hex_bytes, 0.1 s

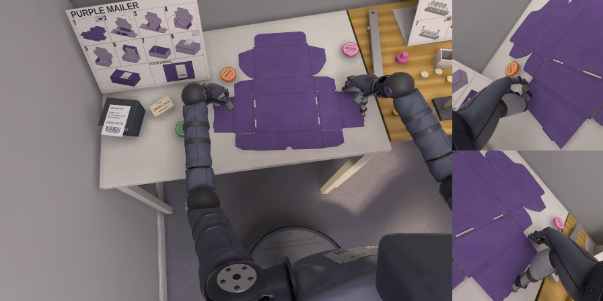R 366 932 510, 4 99 -10, -34 11 94, 96, tips 15 -12 123, 21 106 124, 3 110 124, -13 107 122, -28 104 102. L -110 935 506, -4 99 -11, -34 -12 -93, 0, tips 33 -78 95, 29 -110 121, 5 -41 64, -10 -38 59, -22 -37 55. Base. Camera 1772, -8 94 34, 100 8 0

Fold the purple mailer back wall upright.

8077AA80C8057FD7E400080080080080080080080080080080080080080080080084387C8118087FF7E8FFF800800800800800800800800800800800800800800800800800800
